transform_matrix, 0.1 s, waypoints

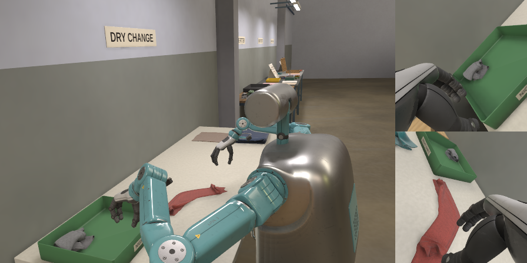R 498 -371 965, 5 5 -100, 70 71 7, 54, tips 15 12 125, 21 81 126, 4 81 126. L 495 333 1016, 15 1 -99, -99 -3 -15, 43, tips 15 -18 124, 21 -75 125, 4 -76 126. Base. Camera -170 957 1539, 50 -82 -26, -86 -51 -5
right matrix: -0.711 0.702 0.048 0.498 0.704 0.709 0.047 -0.371 -0.001 0.068 -0.998 0.965; gripper: 0.054; thumb: 0.015 0.012 0.125; index: 0.021 0.081 0.126; middle: 0.004 0.081 0.126
left matrix: 0.032 -0.989 0.146 0.495 -0.999 -0.032 0.005 0.333 -0.001 -0.146 -0.989 1.016; gripper: 0.043; thumb: 0.015 -0.018 0.124; index: 0.021 -0.075 0.125; middle: 0.004 -0.076 0.126
base: 0.000 0.000 0.000

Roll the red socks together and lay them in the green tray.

right matrix: -0.711 0.702 0.048 0.498 0.704 0.709 0.046 -0.371 -0.002 0.067 -0.998 0.965; index: 0.021 0.082 0.126
left matrix: 0.024 -0.991 0.128 0.447 -1.000 -0.024 0.000 0.336 0.004 -0.128 -0.992 1.020; middle: 0.004 -0.075 0.125
